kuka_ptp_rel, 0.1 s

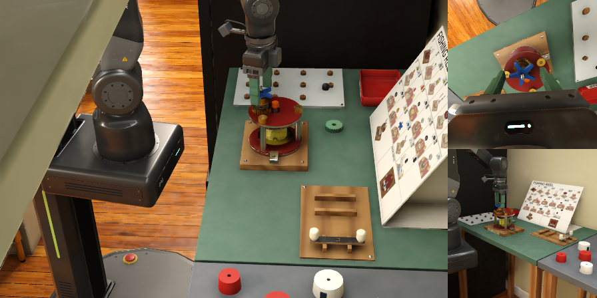R joints -22 13 108 0 59 29, 392 65 154, 0 0 -100, 12 99 0, 73. Torso joints 464. Base. Camera 729 -1367 1041, -24 78 -58, 96 26 -4

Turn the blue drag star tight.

PTP_REL {A1 0.02, A2 -0.09, A3 0.11, A4 0.19, A5 -0.06, A6 -12.58}
